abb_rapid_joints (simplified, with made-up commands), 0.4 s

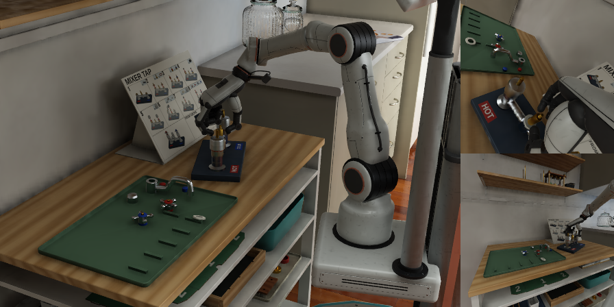R joints 43 11 99 19 76 -112, 534 -254 95, 0 0 -100, 85 53 0, 21, tips 24 36 154, 24 96 156, 9 62 101, -14 56 88, -31 56 81. Torso joints 296. Base. Camera 106 1601 857, 19 -90 -40, -98 -21 1
MoveAbsJ [42.6,11.4,99.4,18.5,76.0,-112.1], v10, fine, tool0;
g_MoveTo 21.0;
Set_thumb [24.0,36.4,154.4];
Set_index [24.1,95.6,156.1];
Set_middle [8.9,61.8,100.6];
Set_ring [-14.2,56.2,88.0];
Set_little [-30.5,55.7,80.6];
Set_torso [296.2];
Set_base [0.0,0.0,0.0];

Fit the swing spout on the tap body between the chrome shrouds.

MoveAbsJ [42.5,10.4,96.4,15.9,79.9,-110.6], v80, fine, tool0;
g_MoveTo 20.7;
Set_thumb [24.0,37.4,154.4];
Set_index [24.1,95.3,156.0];
Set_middle [8.9,61.8,104.3];
Set_ring [-14.2,56.8,92.2];
Set_little [-30.4,55.5,84.6];
